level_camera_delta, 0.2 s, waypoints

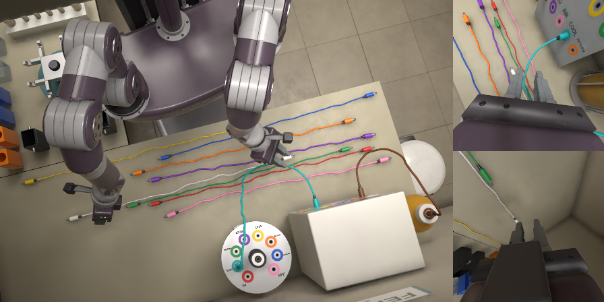R -354 1179 -9, -32 86 -40, 10 -39 -92, 23. L 171 1207 159, 58 77 -28, -33 -9 -94, 26. Base. Camera 1343, 0 99 15, 100 0 0

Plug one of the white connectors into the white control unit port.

R476519503516493526500 L480519505503484497500 B500500500
